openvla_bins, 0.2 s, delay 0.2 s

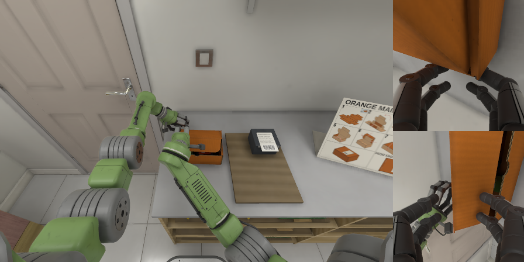R -57 35 721, 2 -15 99, -1 99 15, 63, tips 18 -38 146, 18 41 147, -18 38 147, -18 -38 147. L -71 -21 895, 58 41 70, -81 23 54, 27, tips 19 21 147, 18 -21 147, -18 -21 147, -18 21 146. Base. Head 0 48. Camera 1569, 0 -67 -75

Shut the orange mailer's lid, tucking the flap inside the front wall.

128 134 138 101 127 128 123 128 128 128 128 126 128 128 128 128 128 128 128 128 128 128 128 128 128 57 128 128 128 128 128 128 128 128 128 128 128 128 128 128 128 128 128
